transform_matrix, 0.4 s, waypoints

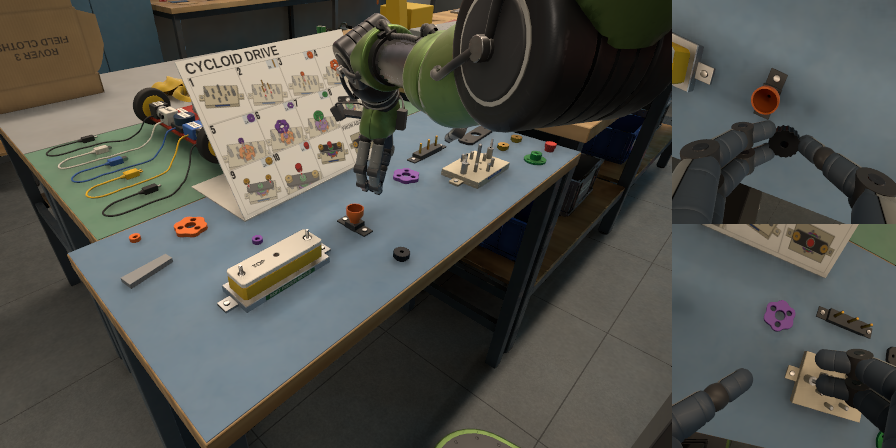R 384 -315 134, 45 -14 -88, 21 -95 25, 49, tips 0 -34 131, 12 33 132, -12 33 132. L 441 -128 89, 0 5 -100, 13 -99 -5, 18, tips 0 20 145, 12 -16 146, -12 -15 147. Base. Camera 126 454 449, 47 -68 -56, -83 -56 0
right matrix: 0.867 0.207 0.454 0.384 0.297 -0.945 -0.135 -0.315 0.401 0.252 -0.881 0.134; gripper: 0.049; thumb: 0.000 -0.034 0.131; index: 0.012 0.033 0.132; middle: -0.012 0.033 0.132
left matrix: 0.991 0.134 0.003 0.441 0.134 -0.990 0.046 -0.128 0.009 -0.046 -0.999 0.089; gripper: 0.018; thumb: 0.000 0.020 0.145; index: 0.012 -0.016 0.146; middle: -0.012 -0.015 0.147
base: 0.000 0.000 0.000

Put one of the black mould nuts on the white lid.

right matrix: 0.868 0.209 0.450 0.390 0.297 -0.945 -0.134 -0.317 0.397 0.250 -0.883 0.131; thumb: 0.000 -0.033 0.130
left matrix: 0.991 0.135 -0.003 0.447 0.135 -0.990 0.047 -0.129 0.004 -0.047 -0.999 0.087; gripper: 0.003; thumb: 0.000 0.008 0.140; index: 0.012 -0.007 0.143; middle: -0.012 -0.004 0.143
base: -0.026 0.005 0.000
